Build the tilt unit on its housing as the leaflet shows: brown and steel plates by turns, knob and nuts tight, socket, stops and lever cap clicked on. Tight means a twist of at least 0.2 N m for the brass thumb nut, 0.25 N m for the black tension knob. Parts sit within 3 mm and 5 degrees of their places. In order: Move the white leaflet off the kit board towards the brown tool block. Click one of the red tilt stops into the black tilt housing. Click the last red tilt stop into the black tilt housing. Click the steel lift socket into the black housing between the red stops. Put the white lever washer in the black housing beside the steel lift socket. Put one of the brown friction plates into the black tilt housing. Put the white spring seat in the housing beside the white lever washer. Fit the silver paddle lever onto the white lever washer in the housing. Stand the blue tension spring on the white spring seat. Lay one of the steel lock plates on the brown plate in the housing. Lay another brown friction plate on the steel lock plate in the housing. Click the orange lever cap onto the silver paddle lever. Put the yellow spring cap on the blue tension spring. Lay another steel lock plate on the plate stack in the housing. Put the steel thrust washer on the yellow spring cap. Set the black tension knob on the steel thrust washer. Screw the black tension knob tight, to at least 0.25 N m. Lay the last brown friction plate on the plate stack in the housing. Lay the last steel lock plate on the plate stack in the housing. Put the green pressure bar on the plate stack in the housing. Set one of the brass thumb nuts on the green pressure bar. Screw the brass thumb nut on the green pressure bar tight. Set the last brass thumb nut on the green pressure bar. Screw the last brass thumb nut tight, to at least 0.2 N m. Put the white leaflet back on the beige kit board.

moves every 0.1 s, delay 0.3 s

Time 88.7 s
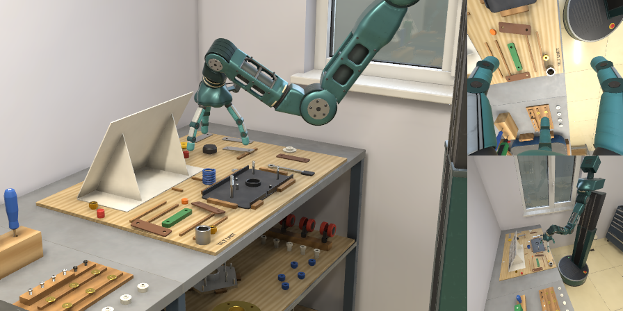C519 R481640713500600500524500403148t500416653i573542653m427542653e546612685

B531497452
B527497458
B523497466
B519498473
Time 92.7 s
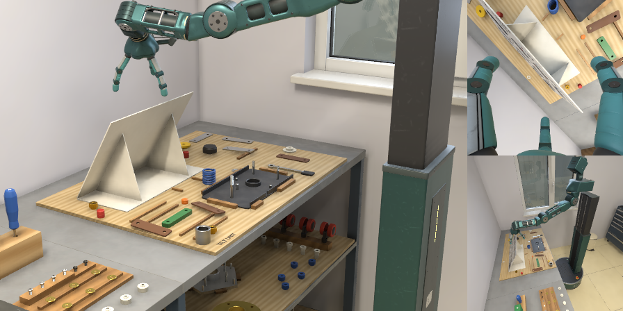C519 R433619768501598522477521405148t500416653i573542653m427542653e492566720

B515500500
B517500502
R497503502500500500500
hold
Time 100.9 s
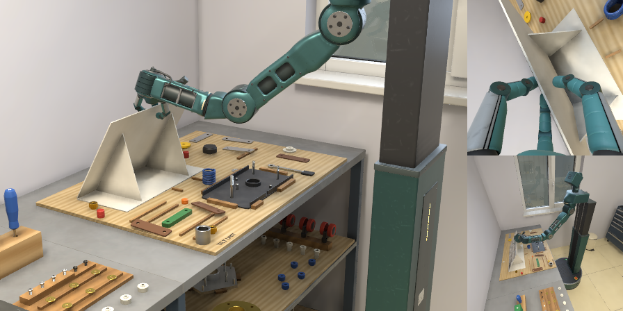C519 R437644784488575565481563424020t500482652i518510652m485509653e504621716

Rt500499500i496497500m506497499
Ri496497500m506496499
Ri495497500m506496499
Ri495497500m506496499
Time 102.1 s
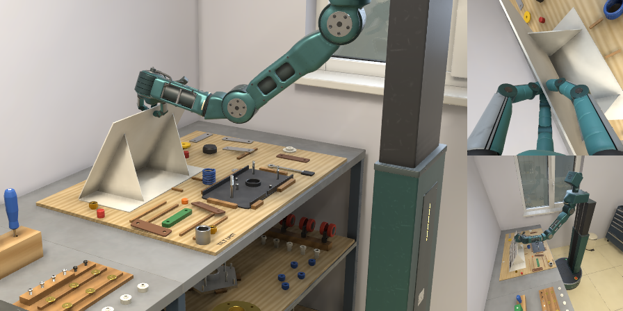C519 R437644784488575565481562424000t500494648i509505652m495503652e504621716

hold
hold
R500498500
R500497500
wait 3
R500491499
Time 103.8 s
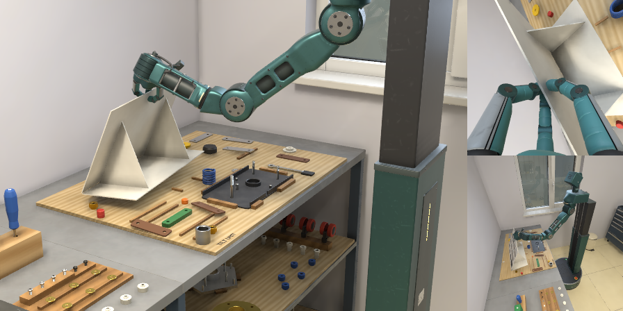C519 R432630777479575563491562422000t500493648i509505652m495503652e503620712

R477496469500481501500
R477497470500481501500
R477497470500481501500
R476498469500480500500
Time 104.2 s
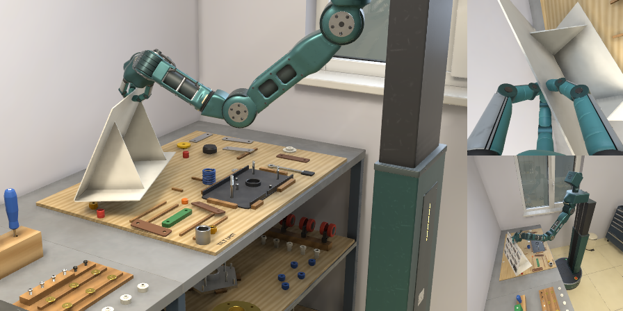C519 R421627764464575555513563423000t500493648i509505652m495503652e504623708

R476498469500480500500
R476499470500481501500
R476499470499481501500
R476500470499481501500
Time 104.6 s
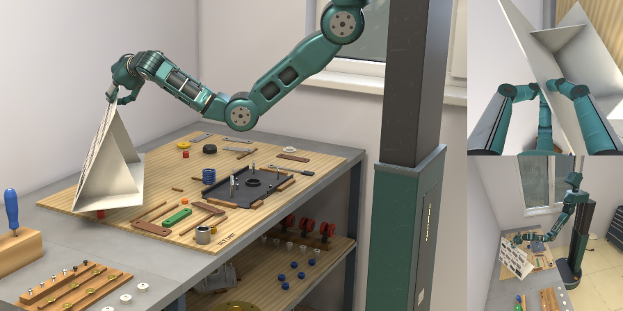C519 R410627751450575543534563430000t500493648i509505652m496503652e504623706

R476501470500481501500
R476502470500480501500
R476502470499480501500
R477504471499481501500
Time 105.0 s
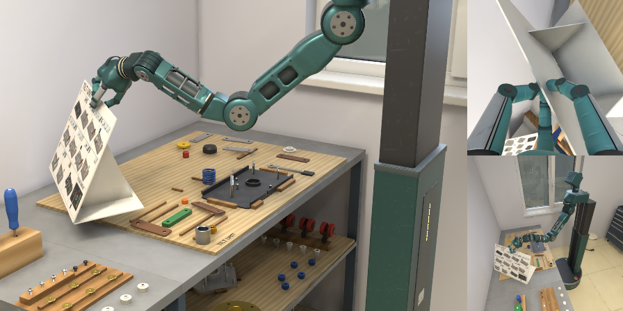C519 R400627738440575528552563442000t500493648i509505652m495503652e503622705

R477506472500482501500
R478509473500482501500
R482512478499485500500
R486516484499489500500
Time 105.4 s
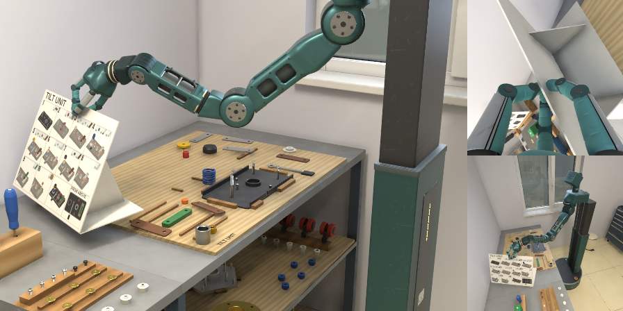C519 R389629724435575510566563458000t500493648i509505652m495503652e500619705

R492517490500494500500
R496518494501497500500
R497516494501499499500
R496513493502500499500
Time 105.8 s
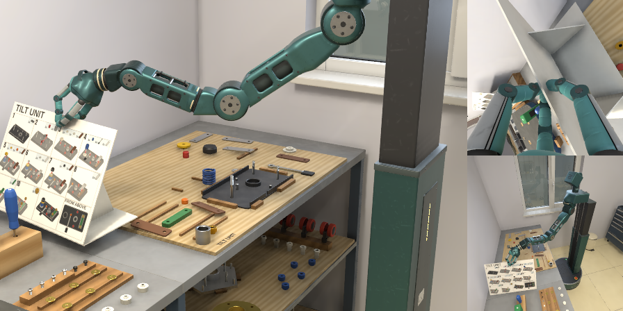C519 R381636715434575497573562472000t500493648i509505652m496503652e497615705

R495510493503500499500
R496509494502500498500
R499505497501500499500
R500501499
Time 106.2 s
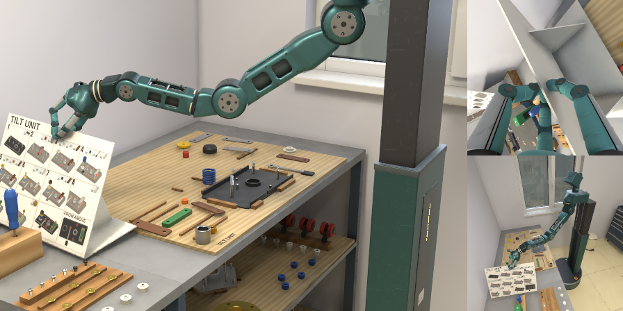C519 R379642712436577499574562475000t500493648i509505652m495503652e495613704

hold
hold
hold
hold
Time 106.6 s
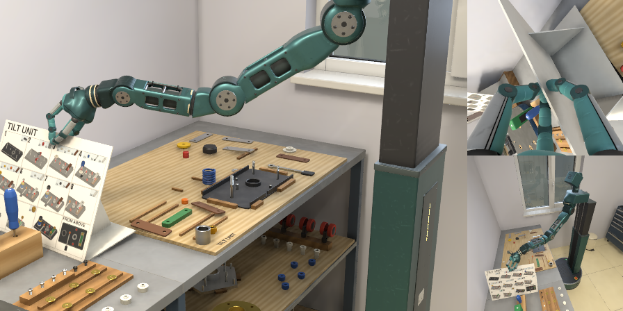C519 R379644712437577500575561475000t500493648i509505652m495503652e495612703

R501501500
hold
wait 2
R500500500
hold
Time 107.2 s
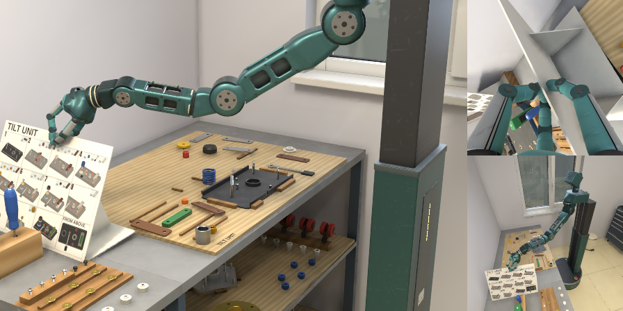C519 R379644712437577500575562475000t500493648i509505652m495503652e495612703

R500501500t500515490i471483475m528484474
Rt500499498i489493489m509495489
R500500500t500480503i511506498m485509499
Rt500477504i519511501m476514501
Rt500479504i521512502m474515503
Rm485509502
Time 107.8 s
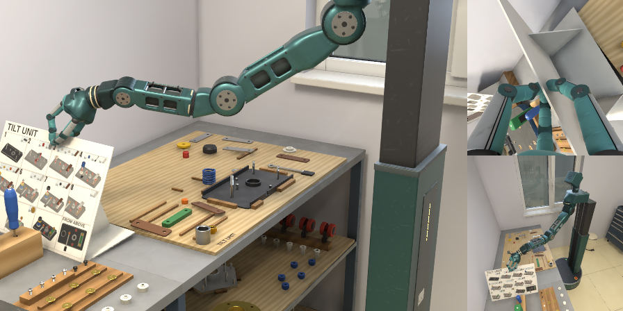C519 R379645712437577500575561475005t500488648i511506650m493504649e495612703

Ri505503501m495503501
Ri500500501
Rm501499500
hold
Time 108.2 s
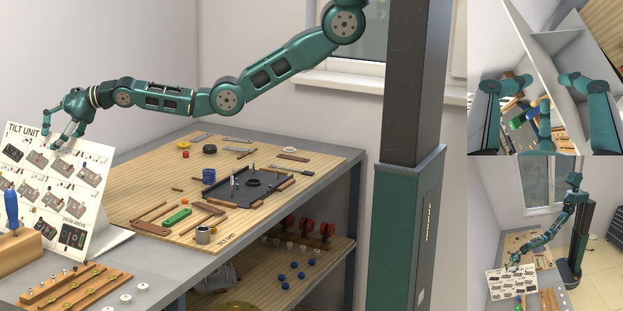C519 R379644712436577500575562475051t500467652i530517653m470517653e495612703

hold
R508490500
R515481500
R519477500
R518478500
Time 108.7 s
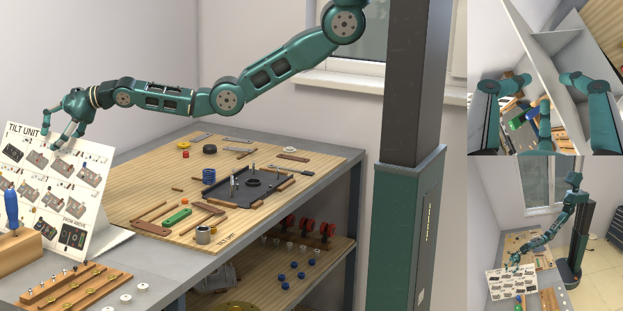C519 R380643712436577500575562475050t500467652i529517653m471517652e496613703

R512486500
R504496500500500499500
hold
hold
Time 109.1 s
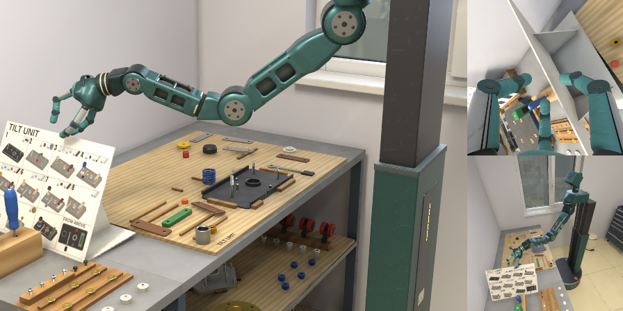C519 R387634712436577500575562475050t500467652i529517653m471517652e500619703

hold
hold
R506491500500500502500t500504500i495497499m504498500
R512484500500500504500
R522485500500501507500t500504500i495497499m504498500
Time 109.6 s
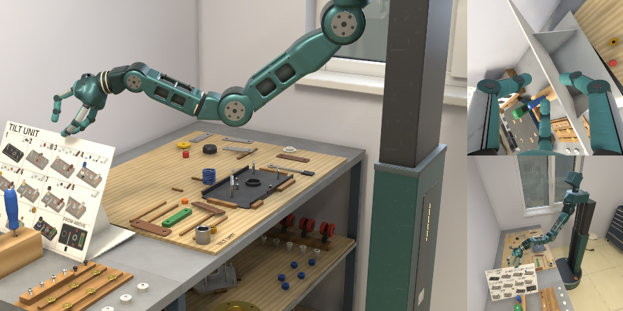C519 R387635712437578500575561475050t500467652i529517653m471517652e500619703

R532490499500502509500t500499500i499500500m501500500
R542493498500502512500t500506498i492495497m508495497
R547494498499502513500t500501500i499499500m502499500
R551495499499503513500t500504499i495497498m506497498
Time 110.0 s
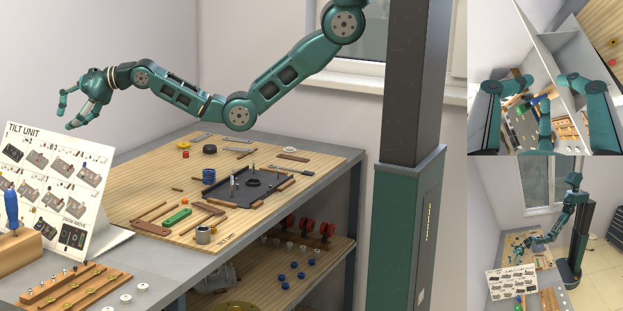C519 R393629712431573501570567475041t500471652i524514652m475515652e508627702

R553495500499503513500t500511496i487492494m514492494
R554497500498504513500t500500501i500500501m500500501
R554498500497504513500t500504500i495497499m505497499
R554499500496504512500t500494503i509505504m491505504
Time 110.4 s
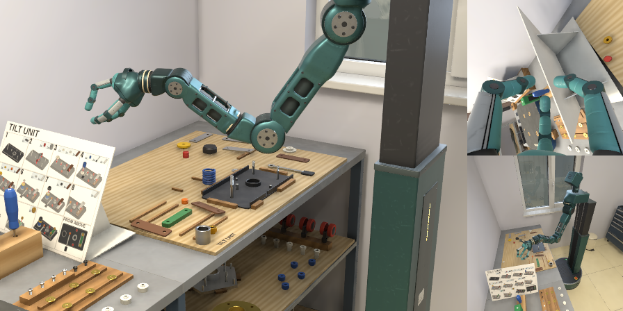C519 R416626711418557503554579471024t500478650i517510649m483510649e529641701

R554501500496505510500
R550504502494506505500
R542507504491507500500
R519510507490508492500
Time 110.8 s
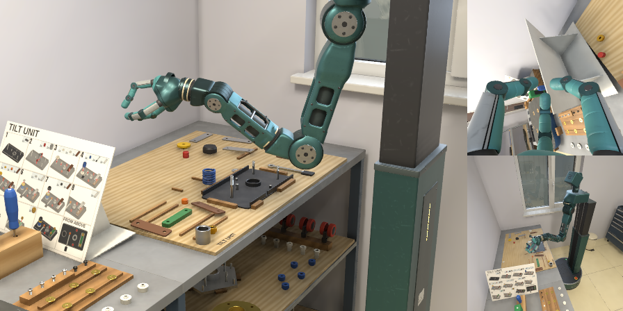C519 R436625711410544505539585465027t500477652i518510651m482511651e555649699

R494514509490508484500
R473517510491507478500
R462519510492506475500
R457519511493506475500
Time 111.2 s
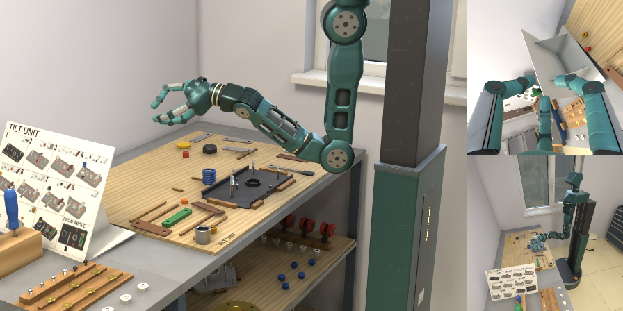C519 R449628714413548509538578451035t500474652i523513652m477513652e559649699

R456519511493505476500
R459518510494504479500
R464517509496504481500
R468518508497503484500
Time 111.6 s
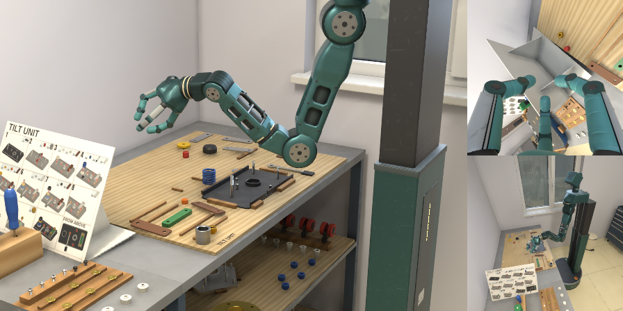C519 R434637718436576509556555439035t500474653i523513652m477513652e530642700

R470518507497503486500
R472518506498502488500
R474517505498502490500
R477518505498501491500
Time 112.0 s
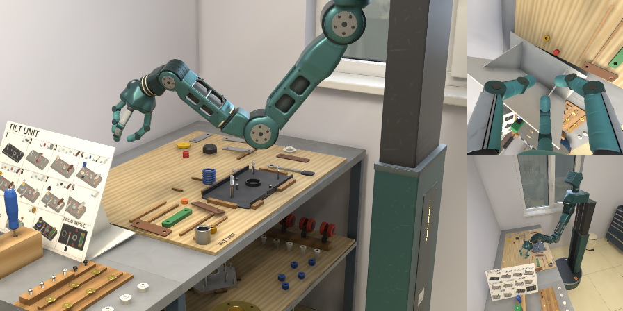C519 R419645721458591506566534433035t500474652i523513652m477513652e511629702

R480518504499501492500
R482520503499501494500
R485520502499500496500
R492513502500500498500
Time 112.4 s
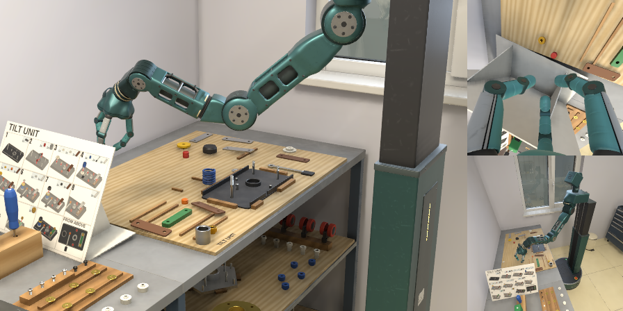C519 R408654724475597504569520430035t500474652i523513652m477513652e499617704

R498505501
hold
hold
R500502500
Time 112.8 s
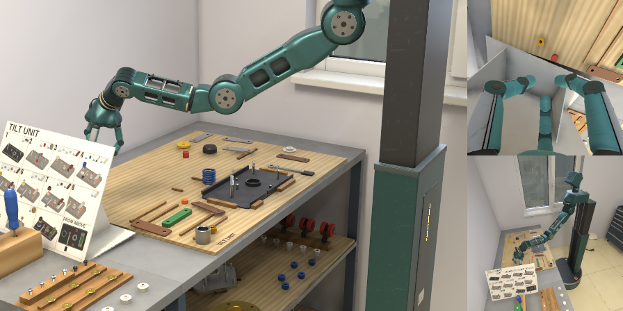C519 R404659725480598503569517430035t500474652i523513652m477513652e494611705

R500507500e500507500
R500515500e500515500
R500522500e500521500
R500526500e500522500
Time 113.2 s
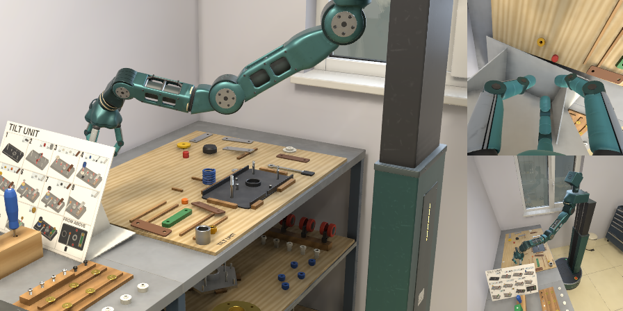C519 R405660724479598503569517430035t500474652i523513652m477513652e494612705

R500525500e500521500
R500521500e500520500
R500518500e500520500
R500519500e500520500
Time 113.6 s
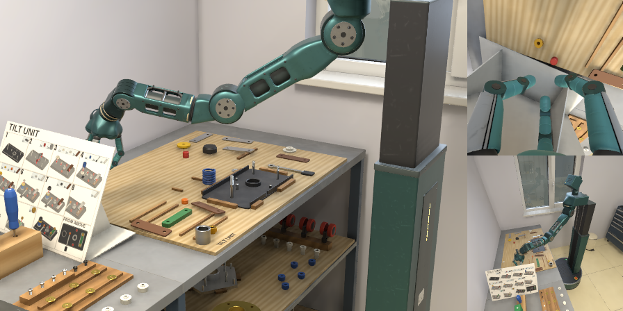C519 R405671724479598503569517430035t500474652i523513652m477513652e495621705

R500520500e500520500
R500520500e500520500
R500519500e500520500
R500519500e500520500
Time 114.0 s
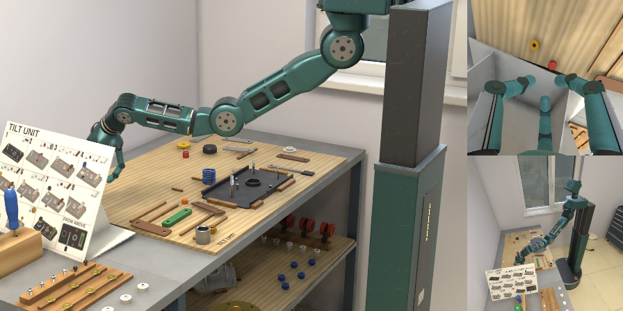C519 R405679724479598503569517430035t500474652i523513652m477513652e495629704

R500519500e499520500
R500515500e499520500
R500508500e499514500
hold
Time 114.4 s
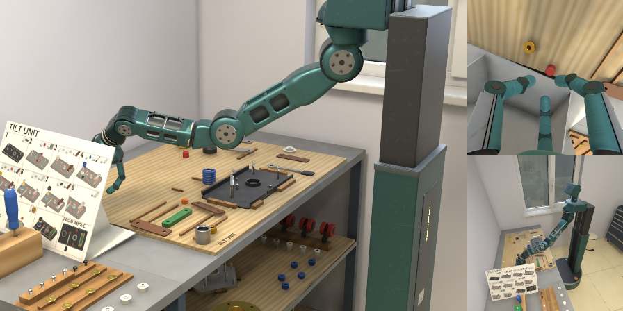C519 R405686724479598503569517430035t500474652i523513652m477513652e495638704

hold
hold
hold
R499511501
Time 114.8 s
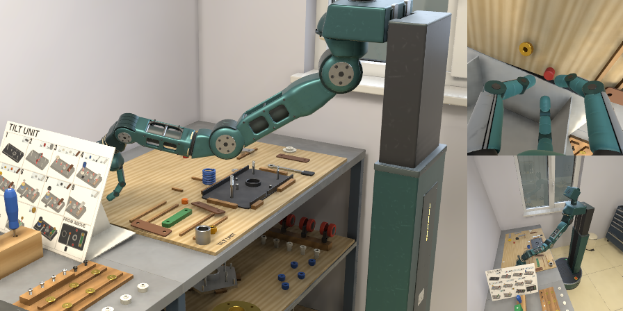C519 R405689724479598503569517430035t500474652i523513652m477513652e494641704

R499521501
R499524501
R500520501500500500500
R500515500
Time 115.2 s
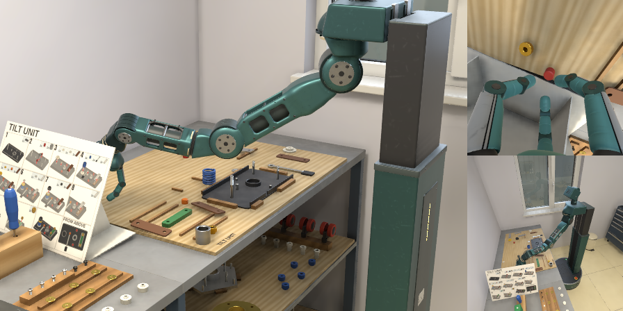C519 R404692725479598503569517430035t500474652i523513652m477513652e494641705

R500511500
R500506500
hold
hold
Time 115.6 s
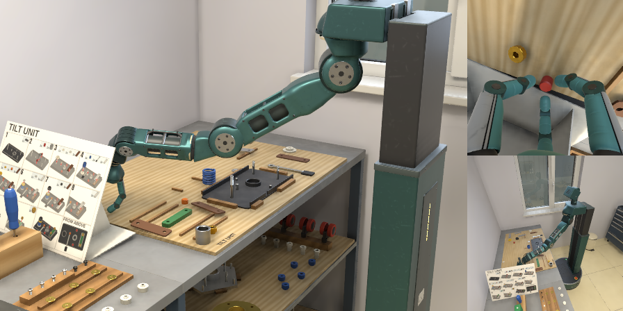C519 R404700725480598503569517430035t500474652i523513652m477513652e494640705

Rt500503500i498499500m502499500
Rt500505500i496498500m504498500
Rt500505500m504497500
Rt500505500i496498500m504497500
